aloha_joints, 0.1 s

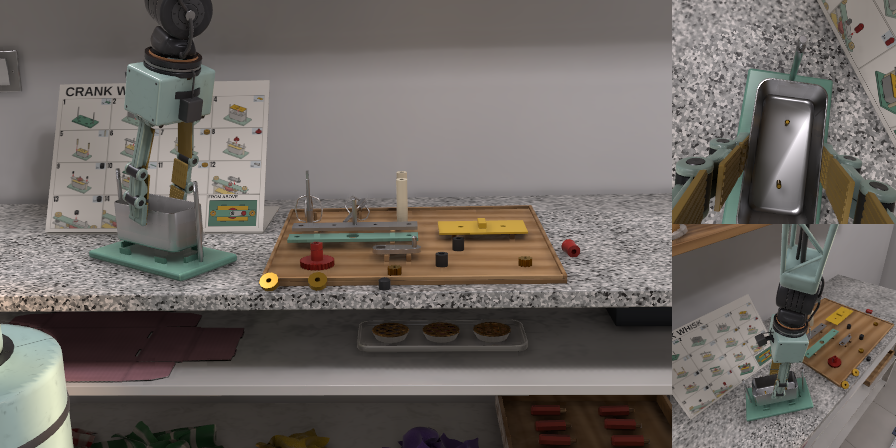R joints 68 18 134 33 29 -113, 310 -443 102, 27 6 -96, 27 -96 2, 73. Torso joints 49. Base. Camera -1131 209 492, 79 -55 -27, -58 -81 -3
[1.182, 0.309, 2.346, 0.581, 0.511, -1.969, 0.41, 0.049, 0.000, 0.000, 0.000]

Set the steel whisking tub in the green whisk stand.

[1.185, 0.310, 2.345, 0.579, 0.522, -1.967, 0.36, 0.049, 0.000, 0.000, 0.000]
